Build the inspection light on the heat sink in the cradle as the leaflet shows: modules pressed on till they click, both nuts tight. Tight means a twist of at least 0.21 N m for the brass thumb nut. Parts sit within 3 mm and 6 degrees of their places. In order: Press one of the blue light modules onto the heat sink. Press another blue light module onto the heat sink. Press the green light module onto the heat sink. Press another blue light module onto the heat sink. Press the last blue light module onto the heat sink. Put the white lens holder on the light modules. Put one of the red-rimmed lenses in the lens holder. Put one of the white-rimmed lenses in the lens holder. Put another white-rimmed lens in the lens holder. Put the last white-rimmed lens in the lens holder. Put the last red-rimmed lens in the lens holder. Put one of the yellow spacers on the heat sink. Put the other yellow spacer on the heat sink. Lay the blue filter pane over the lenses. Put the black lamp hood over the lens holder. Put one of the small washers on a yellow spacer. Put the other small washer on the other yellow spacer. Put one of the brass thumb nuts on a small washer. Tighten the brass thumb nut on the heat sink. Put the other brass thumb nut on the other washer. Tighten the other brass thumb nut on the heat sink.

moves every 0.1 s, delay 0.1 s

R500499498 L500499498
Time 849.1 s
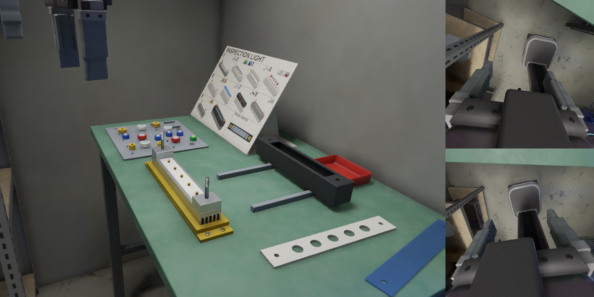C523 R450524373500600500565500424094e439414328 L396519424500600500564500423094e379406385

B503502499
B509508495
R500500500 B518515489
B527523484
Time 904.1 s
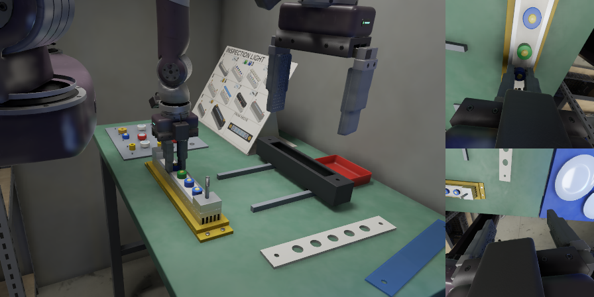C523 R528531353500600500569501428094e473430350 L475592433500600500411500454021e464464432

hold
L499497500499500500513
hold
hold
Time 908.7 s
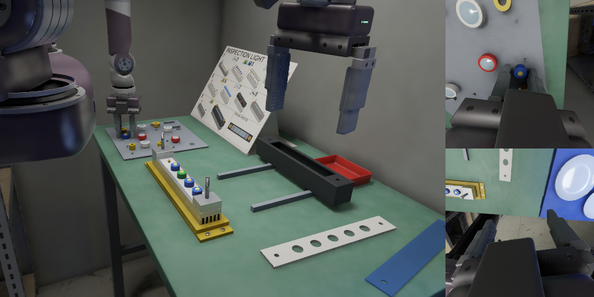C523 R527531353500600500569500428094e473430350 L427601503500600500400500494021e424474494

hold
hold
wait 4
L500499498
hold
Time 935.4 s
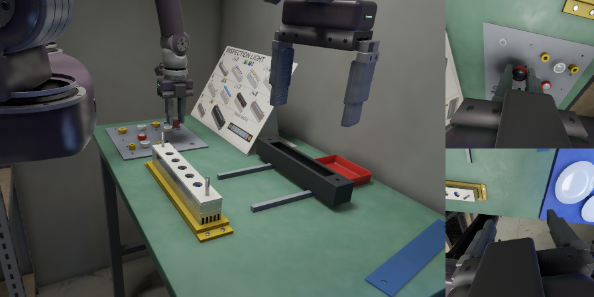C523 R529530356500600500571500430094e474430352 L467583496500600501412500453026e449458479

L509471457
L511484451
L512493447
L513498446
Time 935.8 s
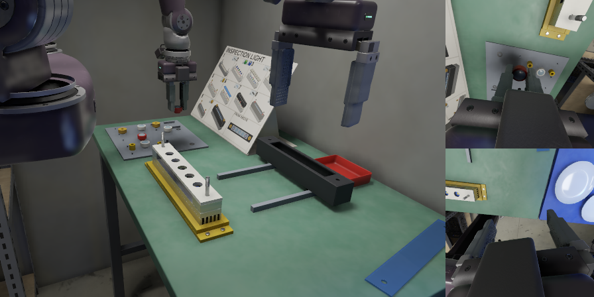C523 R529530356500600500571500430094e474430352 L471570480500600501412500453026e449447465

L512499445
L512499445
L512500445
L512500446499499500500
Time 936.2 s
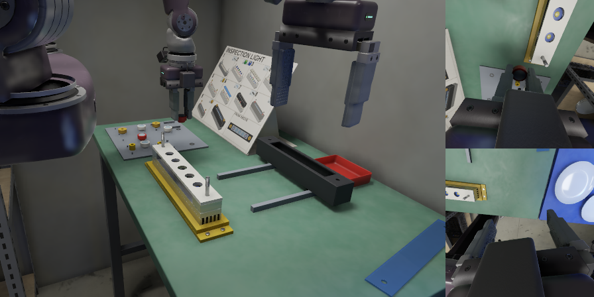C523 R529530356500600500571500430094e474430352 L476569458500600501412500453026e454445450

L512500446
L512500446
L512500446
L512499446
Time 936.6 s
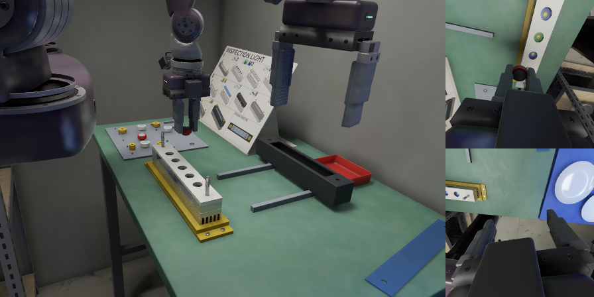C523 R529530356500600500571500430094e474430352 L481569436499600501412500452026e457446434

L511500446
L511504448
L510510453
L507519468
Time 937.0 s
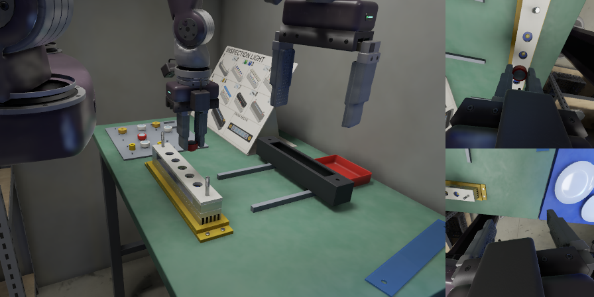C523 R529530356500600500571500430094e474430352 L487570414499600501412500452026e458449420

R499499501 L503525483
L500523494
L499515498
L499507500
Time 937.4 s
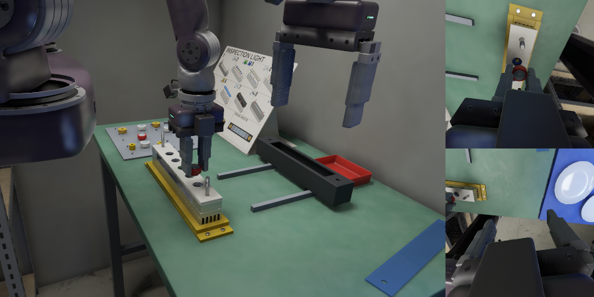C523 R529530356500600500571500430094e474430352 L489579405499600501412499452026e462457413

hold
hold
hold
hold
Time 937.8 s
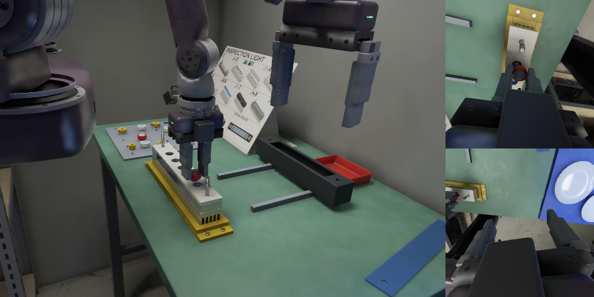C523 R529530356500600500571500430094e474430352 L489581405499600500412500452026e463458413

hold
hold
L498499501
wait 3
L502502500
L505505500
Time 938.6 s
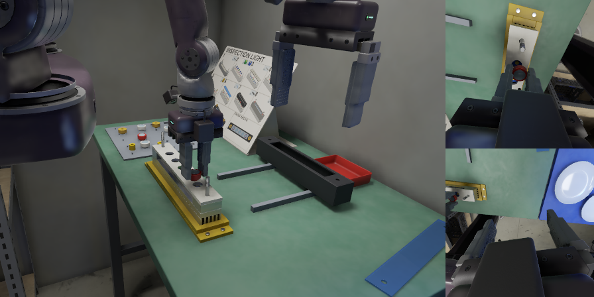C523 R529530356500600500571500430094e474430352 L489581405499600500412500452026e463458413

L504507501
L502507501
L499507500
L499505500
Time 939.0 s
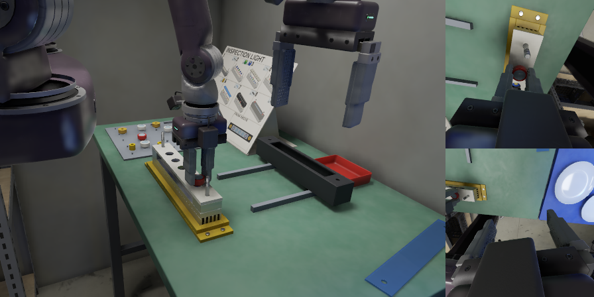C523 R529530356500600500571500430094e474430352 L490584405499600500412499452026e465461413

hold
hold
hold
L498500500500500499513
hold
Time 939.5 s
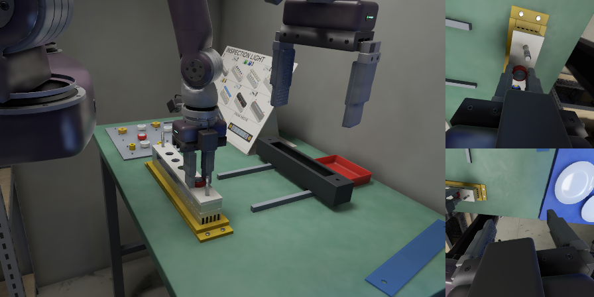C523 R529530356500600500571500430094e474430352 L490585405499600500412500452026e466462412

hold
hold
L499499501
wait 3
L499492500
L498483501500499500500
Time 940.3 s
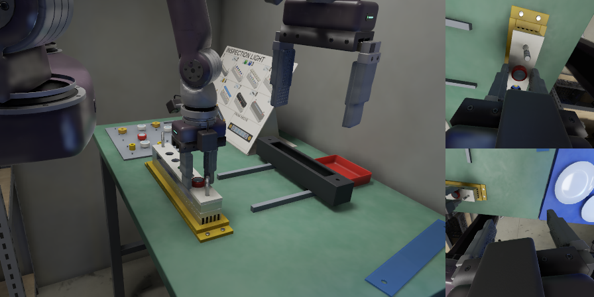C523 R529530356500600500571500430094e474430352 L490586405500600500412500452039e465462412

L494472507500495500500
L489468516500492500500
L482475530500489500500
L476487541500488501500
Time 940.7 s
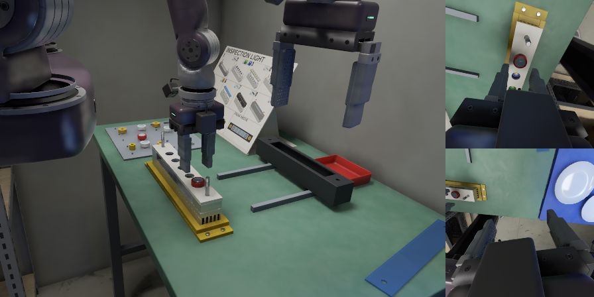C523 R529530356500600500571500430094e474430352 L489576408500600500415501447039e461453415

L473495547500488501500
L472499549500487500500
L471500549501487500500
L471500549501487501500
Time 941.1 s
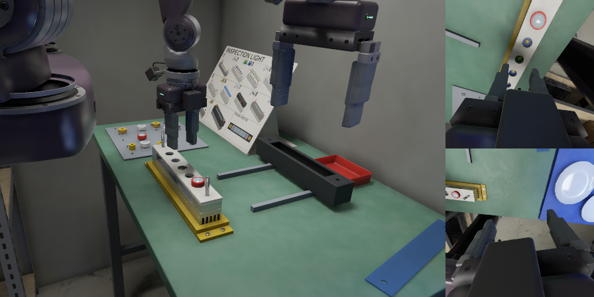C523 R529530356500600500571500430094e474430352 L479572426500600499426500433039e458447428

L471500548501488501500
L471500549500488500500
L472499549500487500500
L472499549500487500500
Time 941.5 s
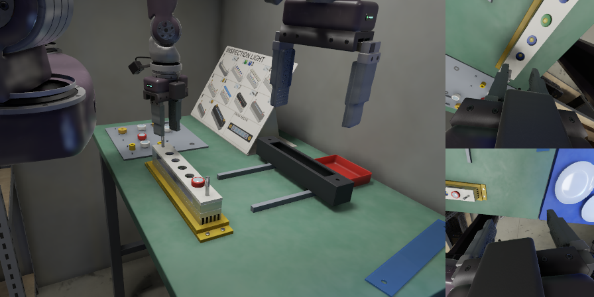C523 R529530356500600500571500430094e474430352 L468572446500600500438500421039e455446443

L471501549501487500500
L470504548501487500500
L471509547500487500500
L474513546500488500500
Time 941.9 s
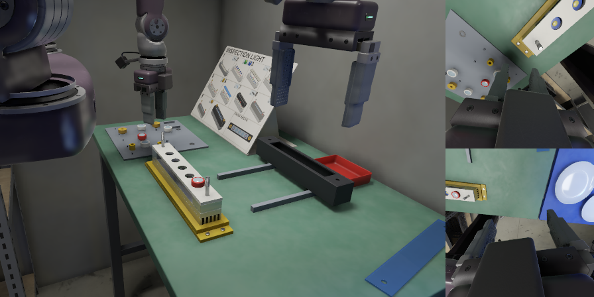C523 R529530356500600500571500430094e474430352 L456573466500600500454500411039e448446461

L477521542500488500500
L482529536500488500500
L488532525501489500500
L494530514501491500500
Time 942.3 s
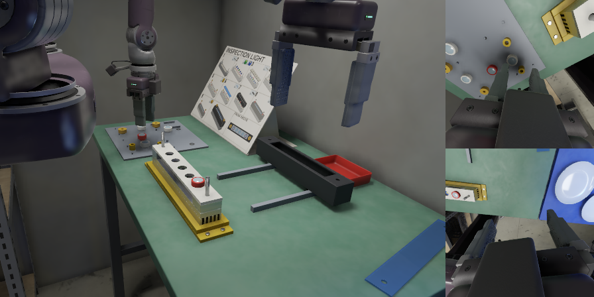C523 R529530356500600500571500430094e474430352 L448580481500600499468499405039e443454479

L498523505501494500500
L499515500501497500500
L499507500
hold
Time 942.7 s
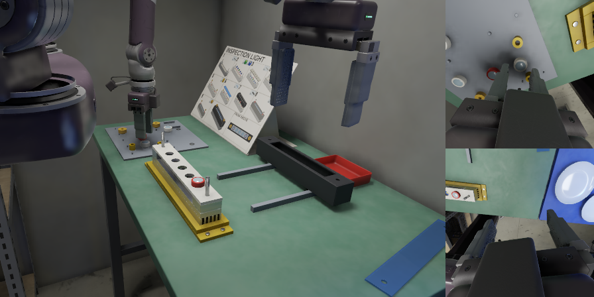C523 R529530356500600500571500430094e474430352 L445592486500600500479500402039e444464485

hold
hold
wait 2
L500499499
hold
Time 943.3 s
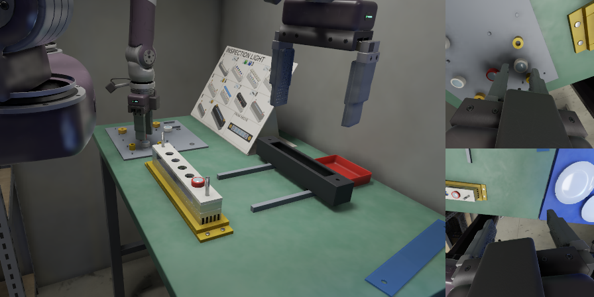C523 R529530356500600500571500430094e474430352 L445593486500600500479500402039e445465485

L500499499
hold
hold
L500503499
L501508498
